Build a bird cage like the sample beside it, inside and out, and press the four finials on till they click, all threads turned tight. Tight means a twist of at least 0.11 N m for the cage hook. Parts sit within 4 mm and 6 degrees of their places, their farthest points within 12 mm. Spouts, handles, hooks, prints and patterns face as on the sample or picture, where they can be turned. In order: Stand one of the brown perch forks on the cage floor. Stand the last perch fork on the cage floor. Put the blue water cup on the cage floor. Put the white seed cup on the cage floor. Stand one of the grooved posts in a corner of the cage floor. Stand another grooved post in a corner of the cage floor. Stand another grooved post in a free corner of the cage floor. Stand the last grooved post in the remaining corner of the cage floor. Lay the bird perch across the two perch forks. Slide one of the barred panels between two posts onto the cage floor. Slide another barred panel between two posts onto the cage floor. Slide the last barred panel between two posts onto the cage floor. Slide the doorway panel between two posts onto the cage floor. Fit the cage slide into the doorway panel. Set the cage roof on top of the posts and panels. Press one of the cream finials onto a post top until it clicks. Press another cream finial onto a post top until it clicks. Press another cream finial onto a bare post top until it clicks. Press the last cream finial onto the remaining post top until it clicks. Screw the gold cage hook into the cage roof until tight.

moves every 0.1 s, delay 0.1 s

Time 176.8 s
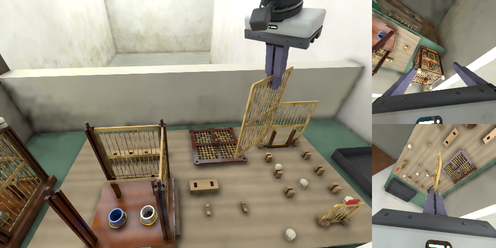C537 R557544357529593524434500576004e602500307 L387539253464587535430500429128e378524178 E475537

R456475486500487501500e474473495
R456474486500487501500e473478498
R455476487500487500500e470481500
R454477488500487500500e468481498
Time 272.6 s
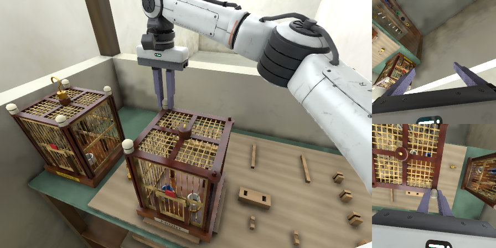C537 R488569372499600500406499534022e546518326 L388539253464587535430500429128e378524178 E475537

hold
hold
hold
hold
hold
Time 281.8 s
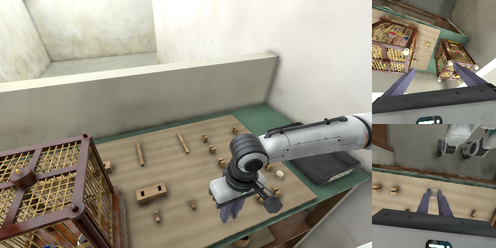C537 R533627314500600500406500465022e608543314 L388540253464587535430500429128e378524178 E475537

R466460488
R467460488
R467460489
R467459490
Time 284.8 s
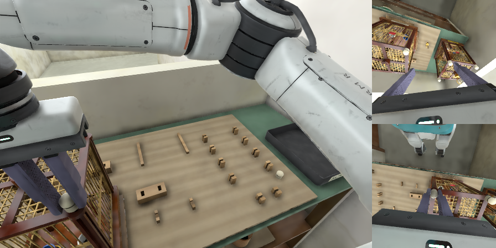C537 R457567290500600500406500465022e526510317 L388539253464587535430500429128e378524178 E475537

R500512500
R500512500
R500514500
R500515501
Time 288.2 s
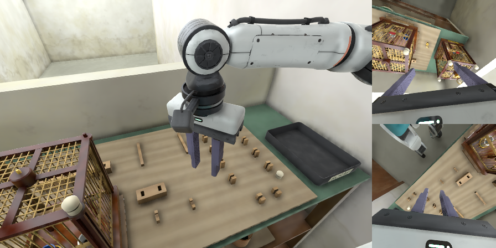C537 R517580320509599504416505554038e584516324 L388539253464587535430500429128e378524178 E475537

R540523519502517498500
R540523520502517498500
R540523520502517498500
R541524519502517498500
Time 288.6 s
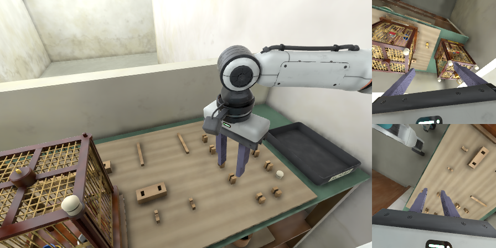C537 R535591329512599503433506574044e600524318 L388539253464587535430500429128e378524178 E475537

R541523519502517498500
R540523520502517498500
R540523520502517498500
R540522520502518498500e517507484
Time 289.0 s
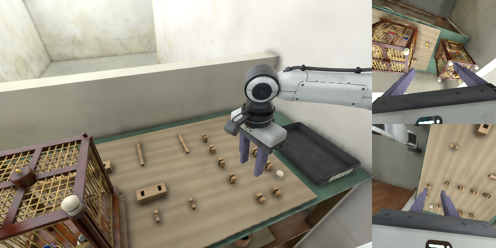C537 R554601338516599502456505590044e612531311 L388539253464587535430500429128e378524178 E475537

R541522519502518498500e516505484
R540522520503517498500
R540522519502517498500
R540522520502517499500
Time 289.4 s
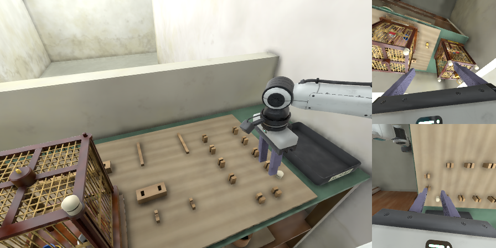C537 R572611347518598500482504598044e619534304 L388539253464587535430500429128e378524178 E475537

R539521519502516499500
R536519517502515498500
R531516515502513498500
R524513513502510499500
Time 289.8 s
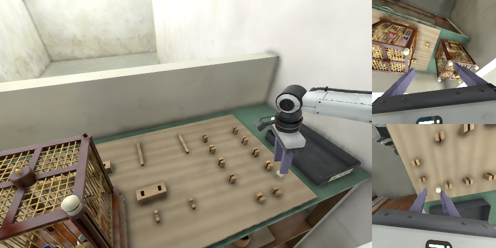C537 R589621355520598497507502600044e622537301 L388539253464587535430500429128e378524178 E475537

R517509508501507499500
R510505505501504499500
R505502503501502500500
hold
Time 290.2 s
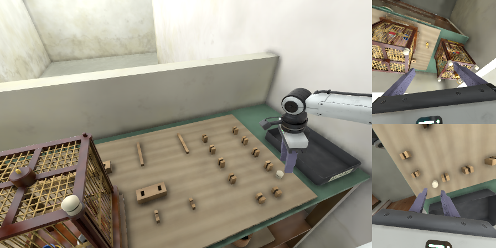C537 R595624358521598496516500599044e622537301 L388539253464587535430500429128e378524178 E475537

hold
R499500500
hold
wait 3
R498506500
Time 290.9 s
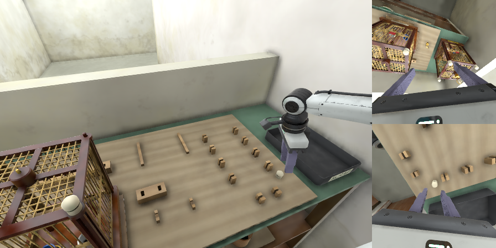C537 R595624358520598497517500599044e622538300 L388539253464587535430500429128e378524178 E475537

R496513501
R497520501
R498525500
R499523500e495501507
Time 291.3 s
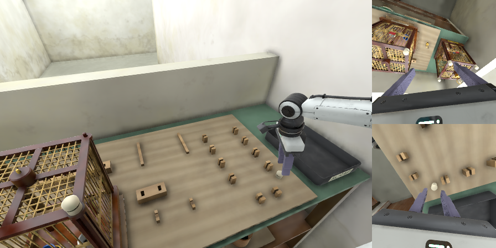C537 R594629358520598496517500599044e620538302 L388539253464587535430500429128e378524178 E475537

R500518500
R500513501
R500510500
hold
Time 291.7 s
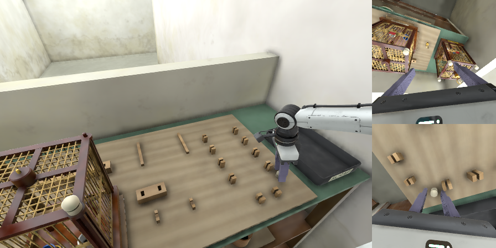C537 R594638358520598496517500599044e618539305 L388539253464587535430500429128e378524178 E475537

R500501500
R500500500500500500460
R500500500500500500460
R500500500500500500460
hold
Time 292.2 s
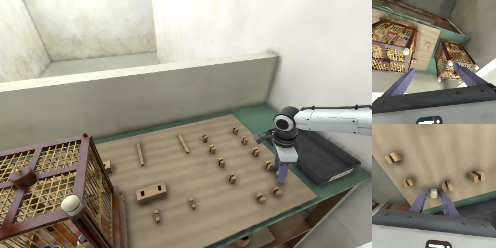C537 R594639358520598496517500599044e618540305 L388539253464587535430500429128e378524178 E475537

R500500500500500500472
hold
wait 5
R499492500500499500500
R498483500500497500500
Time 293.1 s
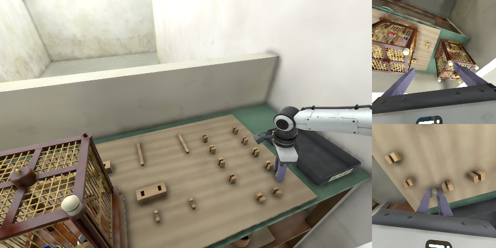C537 R594639358520598496517500599022e618540305 L388539253464587535430500429128e378524178 E475537

R493477499500494500500
R485474499500490500500
R474472498500487499500
R465472498500485499500
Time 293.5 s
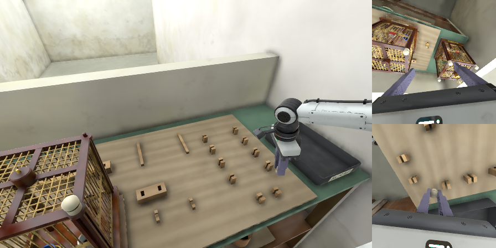C537 R590630358520598499507500600022e620538303 L388539253464587535430500429128e378524178 E475537

R458475498499483500500
R455477497499482500500e485492515
R454478496500483500500e482490517
R454479496500483500500e481490517
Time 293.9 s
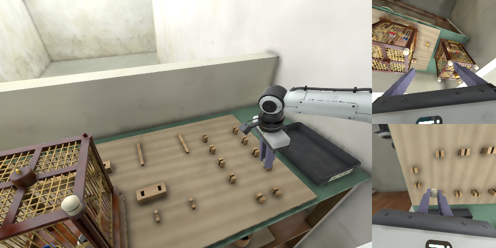C537 R573618357521598504481500598022e615535308 L388539253464587535430500429128e378524178 E475537

R454479495499483500500e478491518
R454478494499483501500e477490517
R454477494500482501500
R455476494500482500500
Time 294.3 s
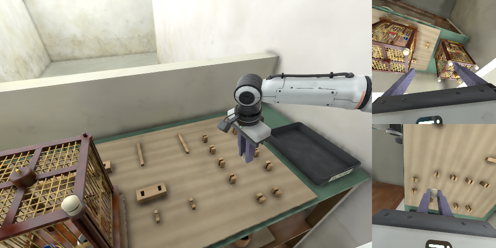C537 R554610355520598509459500591022e606531316 L388539253464587535430500429128e378524178 E475537

R455476493500483500500
R456476492499483500500
R456475492499483500500e472485511
R456475492500483501500e470483509
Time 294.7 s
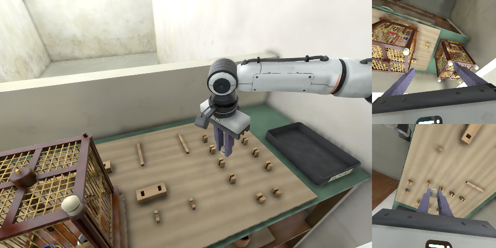C537 R532598351516598514433500574022e593526322 L388540253464587535430500429128e378524178 E475537

R456475492500483501500
R456475491500482500500
R456475491500482500500
R455475492500483500500
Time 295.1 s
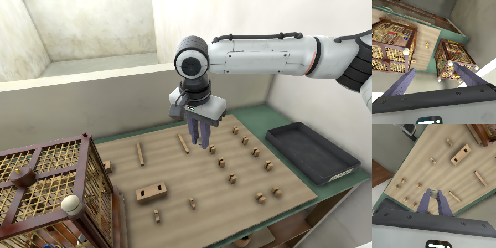C537 R512586348512598518416500554022e579519326 L388539253464587535430500429128e378524178 E475537

R455476492500483501500
R455477492500482501500e465486499
R454478492500482500500
R453479493500483500500
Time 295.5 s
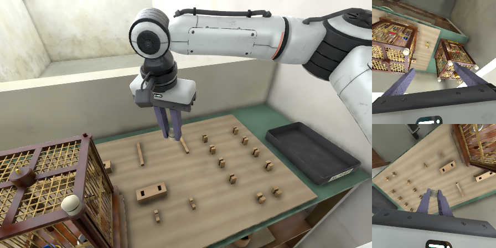C537 R492575344506598520404500529022e562514327 L388539253464587535430500429128e378524178 E475537

R452481494500483501500
R452482494501483501500
R452484494501483501500
R451485495501482501500e460494485
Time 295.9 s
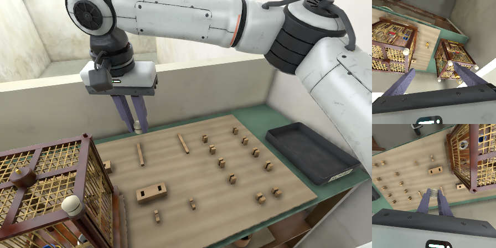C537 R470567340501598520400501502022e544511324 L388540253464587535430500429128e378524178 E475537

R452487495500483501500e460496483
R455490495500484501500e461499482
R462496497501487501500e467501483
R470501498501490501500
